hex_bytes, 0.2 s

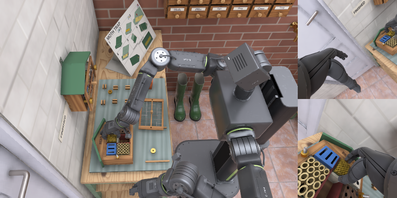R -175 1051 493, -1 100 -1, -100 -1 -4, 49, tips 12 8 105, 20 70 106, 5 70 105, -8 34 50, -18 34 45. L 2 814 187, 0 100 0, 100 0 4, 81, tips 13 11 103, 20 -89 104, 6 -90 105, -8 -34 56, -18 -33 50. Base. Camera 1953, 1 83 56, 100 -1 0

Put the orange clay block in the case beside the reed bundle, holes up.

69173C6F28037FE7715468007D98008008238008018238008017EC8137F280981A7FC800801800800800000800800800800800800800800800800800800800800800800800800
